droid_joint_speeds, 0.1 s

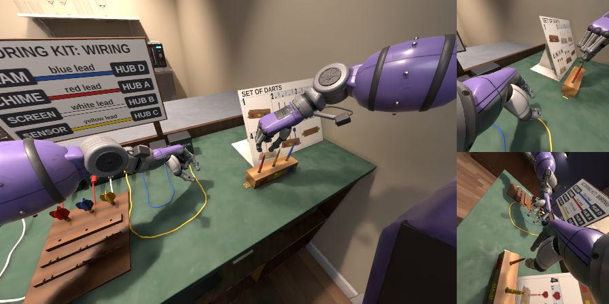R joints 7 112 11 108 146 -46 -77, 462 -294 151, 21 3 -98, 27 96 9, 10, tips 15 29 124, 15 65 125, 7 44 73, -10 40 65. L joints 116 34 -99 100 93 -28 41, 508 -75 96, -29 -52 -81, -83 55 -5, 15, tips 15 -26 124, 15 -68 125, 6 -44 74, -10 -40 66. Torso joints 417. Base. Head -24 38. Camera 170 -36 430, 72 -32 -62, -41 -91 0

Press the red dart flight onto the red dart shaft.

[-0.36, -0.17, 0.52, -0.20, 0.03, -0.42, 0.37, 0.90, 0.000, 0.000, 0.000, 0.000, 0.000, 0.000, 0.001, 0.001, 0.017, 0.000, 0.000, 0.000, 0.03, 0.45, 0.05, 0.13, 0.23, -0.20, -0.69, 0.84, 0.000, 0.000, 0.000, 0.000, 0.000, 0.000, 0.000, 0.000, 0.000, 0.000, 0.000, 0.000, 0.001, 0.000, 0.000, 0.00, 0.00, 0.00]
